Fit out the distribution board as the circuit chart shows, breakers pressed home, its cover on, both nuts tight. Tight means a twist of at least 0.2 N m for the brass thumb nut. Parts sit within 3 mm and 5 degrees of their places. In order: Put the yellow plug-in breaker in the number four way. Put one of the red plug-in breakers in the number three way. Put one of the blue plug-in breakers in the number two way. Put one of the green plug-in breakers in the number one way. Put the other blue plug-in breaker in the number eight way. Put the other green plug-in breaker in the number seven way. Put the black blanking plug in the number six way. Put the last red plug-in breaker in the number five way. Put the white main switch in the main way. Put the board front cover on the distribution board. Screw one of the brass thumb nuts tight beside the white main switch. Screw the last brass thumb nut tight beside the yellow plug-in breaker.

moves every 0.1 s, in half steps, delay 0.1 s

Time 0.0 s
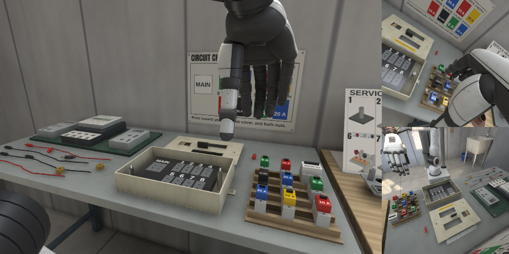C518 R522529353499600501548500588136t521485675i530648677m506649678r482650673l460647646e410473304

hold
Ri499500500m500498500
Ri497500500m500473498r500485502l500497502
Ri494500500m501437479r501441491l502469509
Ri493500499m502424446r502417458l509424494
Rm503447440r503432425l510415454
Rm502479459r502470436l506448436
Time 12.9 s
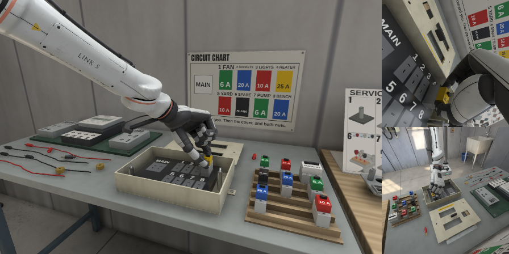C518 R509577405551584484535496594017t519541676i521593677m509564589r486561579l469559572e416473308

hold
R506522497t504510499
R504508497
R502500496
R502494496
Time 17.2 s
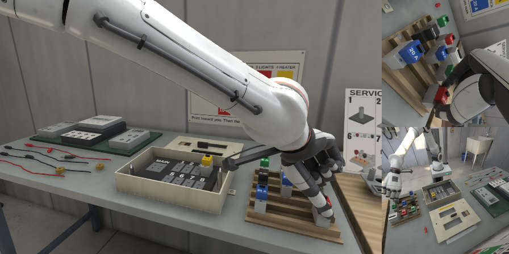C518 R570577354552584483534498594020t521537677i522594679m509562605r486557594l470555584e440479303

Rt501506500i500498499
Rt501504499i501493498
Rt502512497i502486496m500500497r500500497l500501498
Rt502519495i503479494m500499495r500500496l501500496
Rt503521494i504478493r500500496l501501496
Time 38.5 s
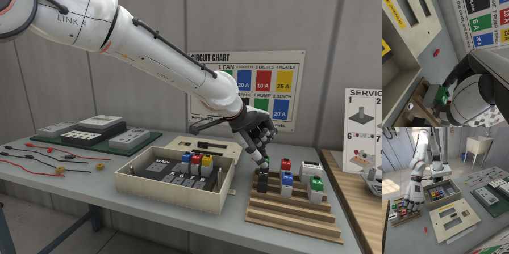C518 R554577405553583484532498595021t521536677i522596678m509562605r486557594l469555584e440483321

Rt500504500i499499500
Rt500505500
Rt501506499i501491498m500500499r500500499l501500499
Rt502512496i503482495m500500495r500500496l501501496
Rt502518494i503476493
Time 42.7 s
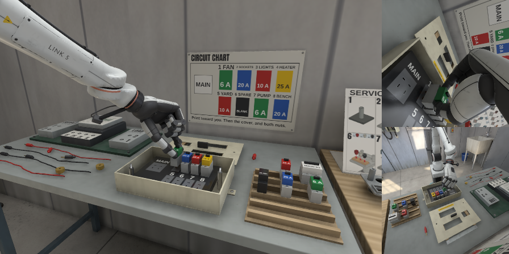C518 R486572414552583482532500595017t521540676i521591678m509564589r486561580l469559572e410472305

R504502499t500520495
R506500499
R506500501
R502502500
R498506498
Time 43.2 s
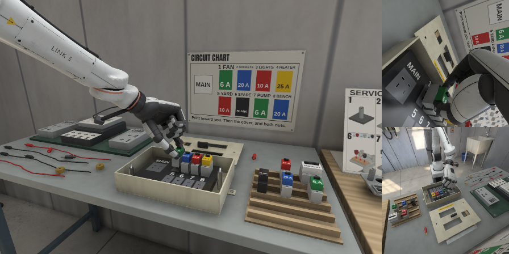C518 R487573414552583483532499595016t520540676i521591678m509564589r486561580l469559572e411472306

hold
hold
Rt503519495
hold
R500502498t502518495i503482495
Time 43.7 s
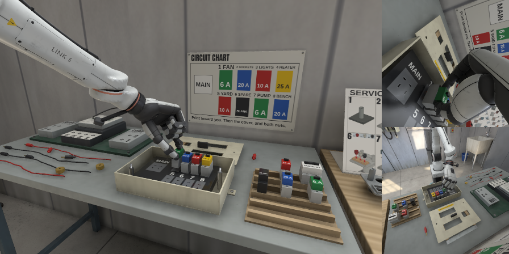C518 R487574414552583482532500595016t521540676i521591678m509564589r486561580l469559572e411472306

R500506498504500501500t501515496i502485496
R498514498506500499500t501514496i502486496
R500520498t502512497i502488497
R502522498i502489497
R504530497t503511498
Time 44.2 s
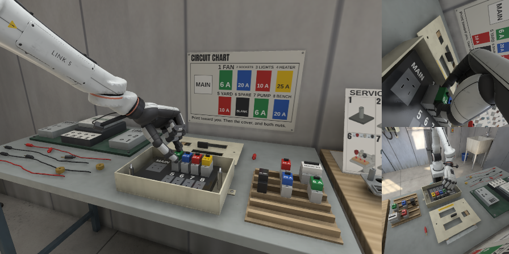C518 R487576414553583485533497594017t519539676i521591678m509564589r486561580l469559572e411472307

R506536497t503510498
R506536497i502490498
R507532495
R505520495
R502508496i501491498
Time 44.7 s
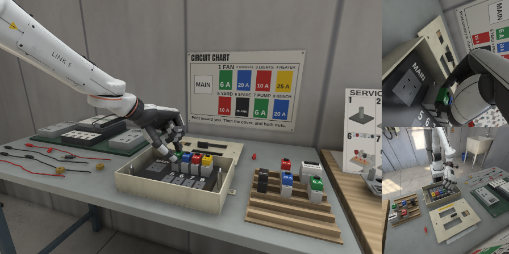C518 R486577414553583485533496594017t518539675i521591678m509564589r486561580l469559572e411472308

R502498496
R502492496
R502492498
Rt502509499
R500494498
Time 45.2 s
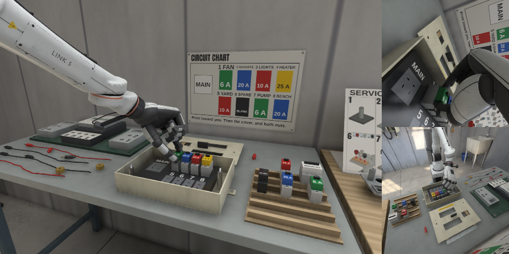C518 R487576414553584484532497595017t520539676i521591678m509564589r486561580l469559572e411472307

Rt500509498
R500496498t500507498i501493498
R500498498t500502499i500497499
R500494498t500499500i500501500
R501472496t500499500i500501500
R507448495t500498500i500502500
R528436483t500498500i500502500
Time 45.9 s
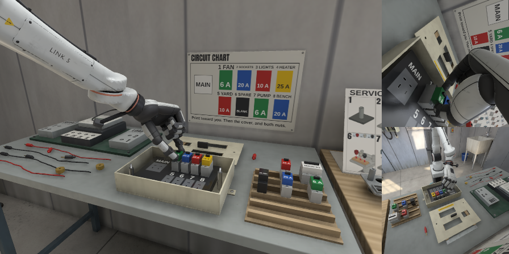C518 R487572414553583485532497595020t521537676i521593678m509564589r486561580l469559572e410472305

R554444473t500494500i500507500m500500503r500498503l500499502
R577464461t501491500i500511500m500498510r500499505l501497508
R588488457t501494500m500497511r500499505l500499506
R596498456498502500500m499499510r500498509l500499503
R597500454m499500507l501498504
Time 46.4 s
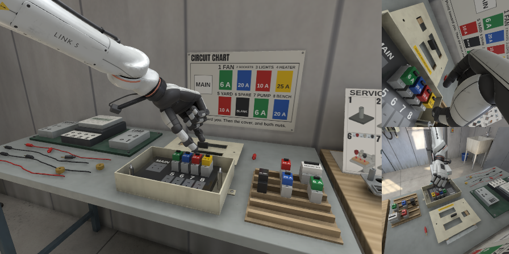C518 R505562405552584485532497595033t521529676i521604678m509561599r486559585l469557578e410471301

R595500454r500499507l501498504
R597498452r500500503l501499505
R597498452m500501501
R597498452
R595498454
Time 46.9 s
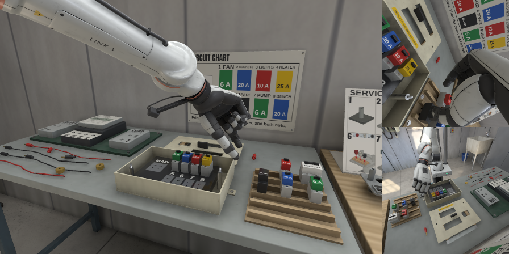C518 R532563393552584484533498594034t521528676i521605678m509562605r486557593l470555584e418473305

R597498454498502498500m500500501
R595500454
R586504457
R567516466
R541528479
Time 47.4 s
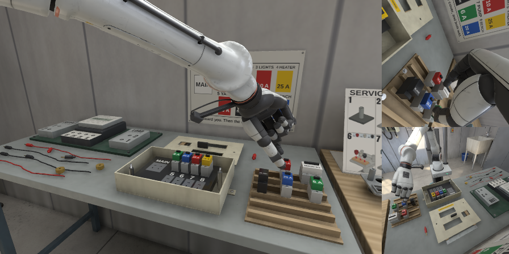C518 R557563381552584483534498594034t521529676i521605678m509561605r486557593l470555584e431476308

R515518492
R502504496
hold
R496498499500500500500
hold
hold
